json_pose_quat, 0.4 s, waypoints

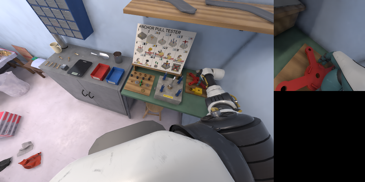R 400 -706 852, 0 0 -100, 81 -58 0, 88, tips 15 -5 124, 24 98 125, 7 98 125, -10 40 66, -22 39 60. Base. Camera 56 -27 1537, 50 -15 -85, -30 -95 0
{"arm": {"position": [0.400, -0.706, 0.852], "rotation": [0.001, 0.889, 0.458, 0.002], "gripper": 0.088, "thumb": [0.015, -0.005, 0.124], "index": [0.024, 0.098, 0.125], "middle": [0.007, 0.098, 0.125], "ring": [-0.010, 0.040, 0.066], "little": [-0.022, 0.039, 0.060]}, "base": [0.000, 0.000, 0.000]}

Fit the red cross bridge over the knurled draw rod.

{"arm": {"position": [0.400, -0.706, 0.853], "gripper": 0.078, "thumb": [0.015, 0.000, 0.124], "index": [0.024, 0.093, 0.125], "middle": [0.007, 0.093, 0.125], "little": [-0.021, 0.039, 0.060]}}
